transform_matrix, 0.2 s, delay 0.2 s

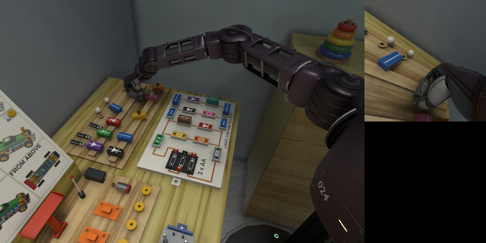R 531 -552 31, 0 0 -100, 79 -61 0, 30, tips 13 10 105, 13 67 105, 5 37 63, -8 34 56, -17 33 50. Base. Camera 404 155 568, -6 -71 -70, -100 7 2
matrix: 0.614 0.790 0.000 0.531 0.790 -0.614 -0.002 -0.552 -0.002 0.001 -1.000 0.031; gripper: 0.030; thumb: 0.013 0.010 0.105; index: 0.013 0.067 0.105; middle: 0.005 0.037 0.063; ring: -0.008 0.034 0.056; little: -0.017 0.033 0.050
base: 0.000 0.000 0.000

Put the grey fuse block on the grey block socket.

matrix: 0.613 0.790 0.000 0.532 0.790 -0.613 -0.002 -0.552 -0.001 0.001 -1.000 0.038; gripper: 0.012; thumb: 0.013 0.023 0.104; index: 0.013 0.054 0.104; middle: 0.005 0.037 0.060; ring: -0.008 0.034 0.053; little: -0.017 0.033 0.048
